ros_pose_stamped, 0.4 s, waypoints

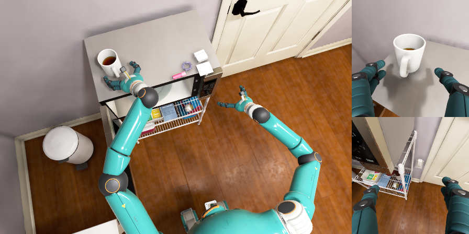R 654 -299 71, 74 15 -66, 27 -96 7, 126, tips 0 -75 146, 12 74 147, -12 74 147. L 798 201 369, 81 33 -49, 37 -93 -1, 104, tips 0 60 146, 12 -60 147, -12 -60 147. Camera 308 122 1198, 28 -9 -96, -31 -95 0
right_pose: {position: {x: 0.6537, y: -0.2986, z: 0.0708}, orientation: {x: -0.900, y: -0.137, z: -0.414, w: 0.023}}
right_gripper: {position: 0.1261}
right_thumb: {thumb_x: 0.0000, thumb_y: -0.0752, thumb_z: 0.1457}
right_index: {index_x: 0.0115, index_y: 0.0737, index_z: 0.1467}
right_middle: {middle_x: -0.0115, middle_y: 0.0737, middle_z: 0.1467}
left_pose: {position: {x: 0.7980, y: 0.2009, z: 0.3691}, orientation: {x: -0.848, y: -0.160, z: -0.495, w: 0.101}}
left_gripper: {position: 0.1036}
left_thumb: {thumb_x: 0.0000, thumb_y: 0.0602, thumb_z: 0.1456}
left_index: {index_x: 0.0115, index_y: -0.0604, index_z: 0.1470}
left_middle: {middle_x: -0.0115, middle_y: -0.0604, middle_z: 0.1470}

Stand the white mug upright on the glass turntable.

right_pose: {position: {x: 0.6538, y: -0.2984, z: 0.0709}, orientation: {x: -0.900, y: -0.137, z: -0.414, w: 0.023}}
right_gripper: {position: 0.1258}
right_thumb: {thumb_x: 0.0000, thumb_y: -0.0746, thumb_z: 0.1456}
right_index: {index_x: 0.0115, index_y: 0.0736, index_z: 0.1468}
right_middle: {middle_x: -0.0115, middle_y: 0.0736, middle_z: 0.1468}
left_pose: {position: {x: 0.8405, y: 0.2240, z: 0.3641}, orientation: {x: -0.850, y: -0.141, z: -0.500, w: 0.088}}
left_gripper: {position: 0.0968}
left_thumb: {thumb_x: 0.0000, thumb_y: 0.0596, thumb_z: 0.1456}
left_index: {index_x: 0.0115, index_y: -0.0571, index_z: 0.1469}
left_middle: {middle_x: -0.0115, middle_y: -0.0571, middle_z: 0.1469}
